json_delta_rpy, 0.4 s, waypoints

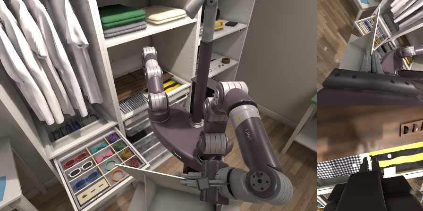R -193 -661 144, -6 -8 -99, -100 1 6, 14. L 337 289 458, 23 -72 -65, -70 -59 41, 7. Base. Camera 559 465 959, -47 -62 -63, -78 63 -4

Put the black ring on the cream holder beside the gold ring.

{"right": {"position": {"x": -8.9, "y": -3.9, "z": -4.5}, "rotation": {"roll": 0.2, "pitch": -0.5, "yaw": 0.0}}, "left": {"position": {"x": -11.7, "y": -5.2, "z": 4.8}, "rotation": {"roll": 0.1, "pitch": -0.4, "yaw": 0.1}, "grip": 0.00}, "base": {"forward": -82.2, "left": -44.2, "turn_left": -0.2}}
